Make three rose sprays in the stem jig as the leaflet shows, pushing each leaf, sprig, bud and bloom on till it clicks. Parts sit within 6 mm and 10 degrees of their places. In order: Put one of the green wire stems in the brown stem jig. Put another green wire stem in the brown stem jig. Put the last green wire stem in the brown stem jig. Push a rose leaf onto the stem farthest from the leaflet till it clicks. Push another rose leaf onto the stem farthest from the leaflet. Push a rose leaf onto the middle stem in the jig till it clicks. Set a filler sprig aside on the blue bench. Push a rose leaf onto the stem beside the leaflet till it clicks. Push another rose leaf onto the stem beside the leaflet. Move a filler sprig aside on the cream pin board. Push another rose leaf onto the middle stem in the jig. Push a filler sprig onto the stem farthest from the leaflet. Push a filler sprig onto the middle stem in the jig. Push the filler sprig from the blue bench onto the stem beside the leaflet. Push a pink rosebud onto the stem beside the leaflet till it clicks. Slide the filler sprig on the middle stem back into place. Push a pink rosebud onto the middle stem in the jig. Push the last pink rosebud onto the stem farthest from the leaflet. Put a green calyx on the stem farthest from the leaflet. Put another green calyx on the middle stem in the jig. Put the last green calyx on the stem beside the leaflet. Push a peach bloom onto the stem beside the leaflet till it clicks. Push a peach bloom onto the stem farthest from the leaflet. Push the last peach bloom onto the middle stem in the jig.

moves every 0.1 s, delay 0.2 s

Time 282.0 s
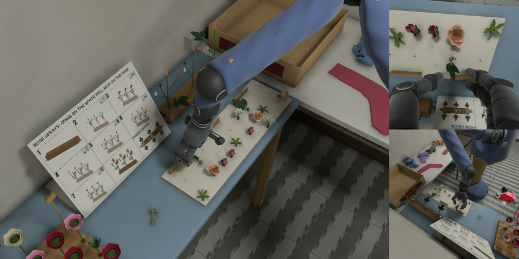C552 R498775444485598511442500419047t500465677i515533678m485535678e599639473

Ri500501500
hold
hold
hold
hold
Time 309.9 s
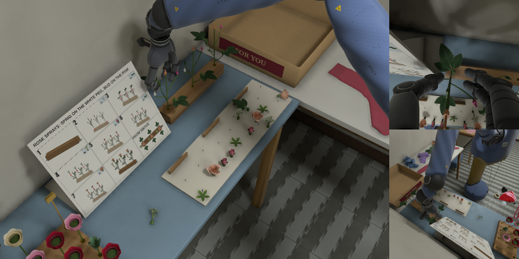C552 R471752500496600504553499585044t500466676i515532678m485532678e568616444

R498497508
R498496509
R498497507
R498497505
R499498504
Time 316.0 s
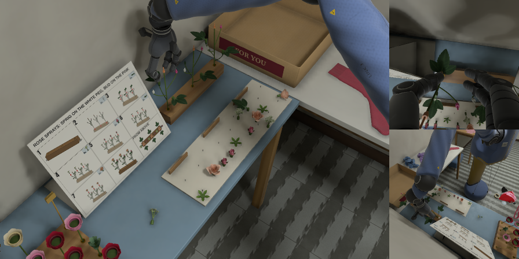C552 R472751510496600504553499585044t500466676i515532678m485532678e567619445

R502500497
R500500497
R500499499
R501498500
R502496500
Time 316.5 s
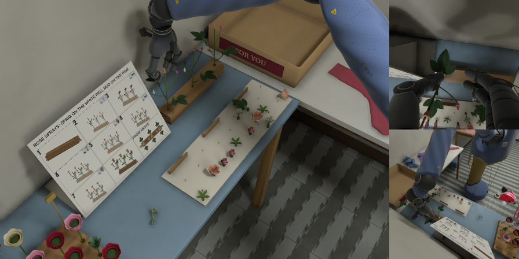C552 R471751510496600504553499585044t500466677i515532678m485532678e567619445

R502494499
R502492499
R502492499
Rt500501499
R501497499
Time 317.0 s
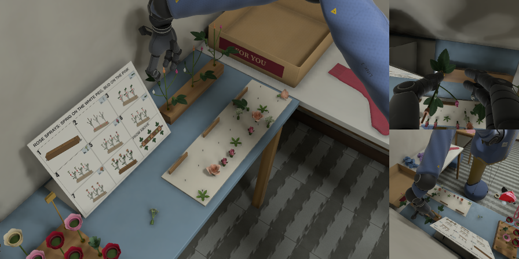C552 R472749510496600504553499585045t500465677i515532678m485532678e567617444

hold
hold
hold
R500494501t500494500i500506500m500506500
R498488503
R495480506500503500500i500505500
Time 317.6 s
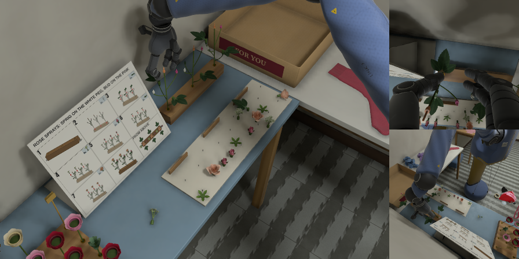C552 R472748510496600504553499585044t500466676i515533678m485532678e567617444

R495472507500507499500
R503468504500517498500
R514468498499526497500
R528475492498531497500e511498507
R537482490498533497500
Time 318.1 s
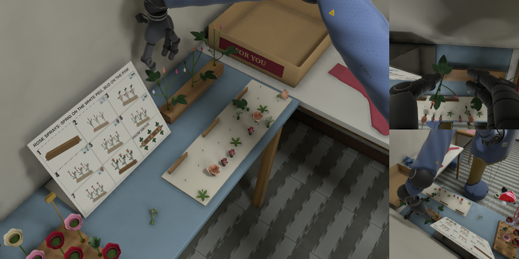C552 R471737513499600504567498574055t500460676i515538678m485538678e566614441

R541491489498534497500
R541497488497534497500
R541503488497533497500
R541506488496533497500e525505518
R540508488496534497500e524500512
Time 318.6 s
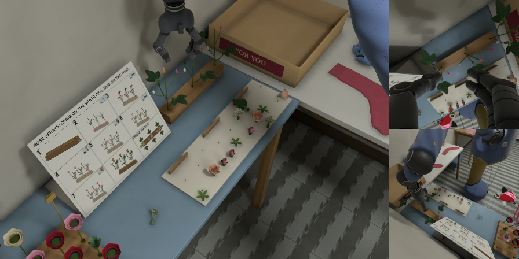C552 R490731508503600499597497524055t500460676i515538678m485538678e585610451

R541510488496535498500e525496508
R540512488496535498500e527495507
R539514489496534499500e528497508
R538517490496533500500e529498508
R537520491496533501500e531499508
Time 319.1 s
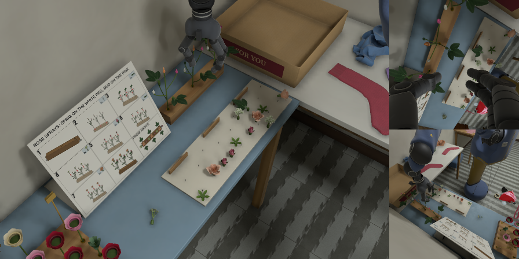C552 R512737502503599489590493457055t500460676i515538678m485538678e603606456

R535521491497532501500e528499507
R533524491497530501500e525501506
R532530491498522501500e523508511
R531537491498513501500e520517516
R526542492499506501500
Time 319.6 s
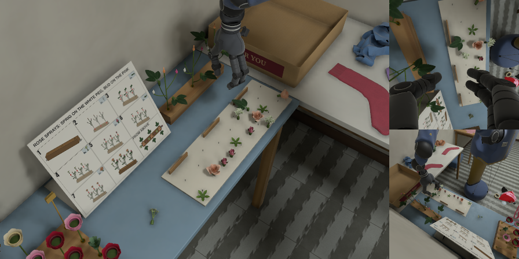C552 R528749499495599485558491419055t500460676i515538678m485538678e620604459

R519544494
R512534496
R506522498
R503509499
R502502499
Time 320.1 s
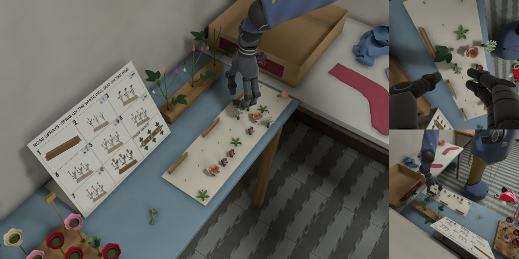C552 R538770496492598484551490415055t500460676i515538678m485538678e623612465

hold
hold
hold
hold
hold
R500498499
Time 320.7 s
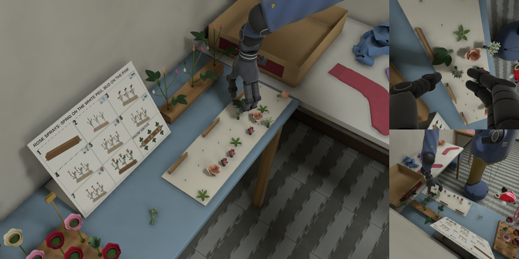C552 R538771496493598484551490415055t500460676i515538678m485538678e623613465

hold
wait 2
R500502496
R498505493
R497513490
R497520490
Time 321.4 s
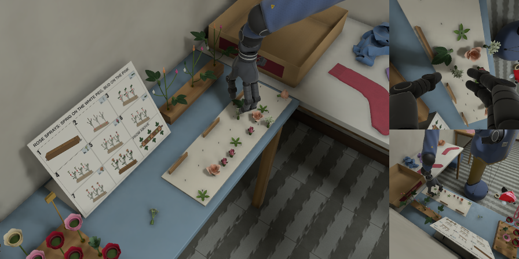C552 R537773494492598484551490415055t500460676i515538678m485538678e622614466

R498524493
R500522497
R501517498
R501512498
R500507499
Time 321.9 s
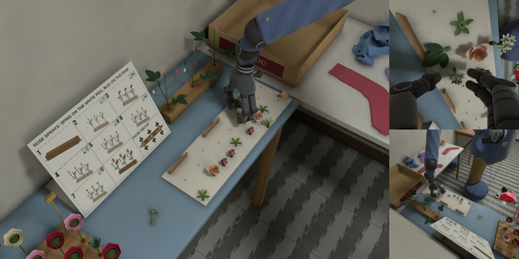C552 R536784492493598484551490415055t500460676i515538678m485538678e619620469

R500504499
R501502499
R501502499t500499501
hold
hold
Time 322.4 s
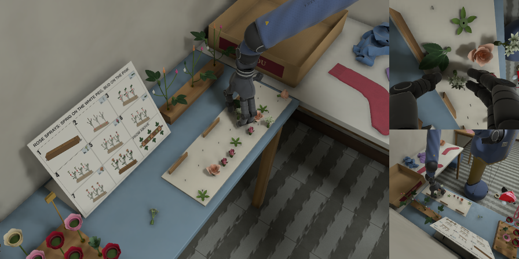C552 R536786492492599485551492415053t500462676i515538678m485538678e618622470

Rt500497502
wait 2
R503500498t500504500i500495500m500495500
R504499498t500505500
R504499498i500495500m500495500
Rt500506500i500495500m500495500
Rt500506500i500495500m500495500
